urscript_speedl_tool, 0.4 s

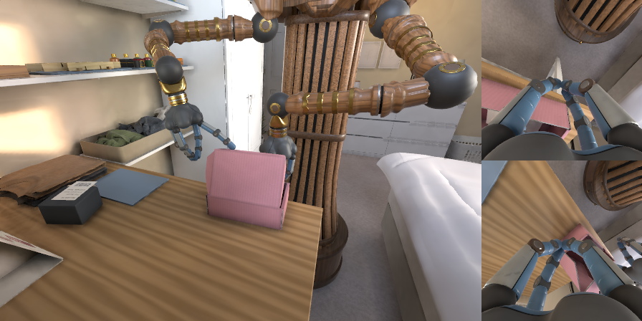R -163 311 714, 20 98 -6, 93 -21 -32, 138, tips 0 -13 180, 12 0 180, 5 145 157, -7 2 178. L 135 425 746, 4 100 6, 61 -7 79, 132, tips 0 10 179, 13 -1 181, 0 -141 160, -13 0 181. Base. Camera 1235, 0 42 91, 100 1 0

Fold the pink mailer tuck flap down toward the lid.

speedl(in_tool([-0.085, -0.009, 0.049, 0.00, 0.00, 0.00]), a=5) # right
rq_move(98) # right
set_thumb([0.000, 0.000, 0.000]) # right
set_index([0.000, 0.000, 0.000]) # right
set_middle([-0.026, -0.010, 0.005]) # right
set_ring([0.000, 0.000, 0.000]) # right
speedl(in_tool([-0.001, -0.001, 0.000, 0.00, 0.00, 0.00]), a=5) # left
rq_move(104) # left
set_thumb([0.000, 0.000, 0.000]) # left
set_index([0.000, 0.000, 0.000]) # left
set_middle([0.002, 0.001, 0.001]) # left
set_ring([0.000, 0.000, 0.000]) # left
set_base([0.000, 0.000, 0.000])
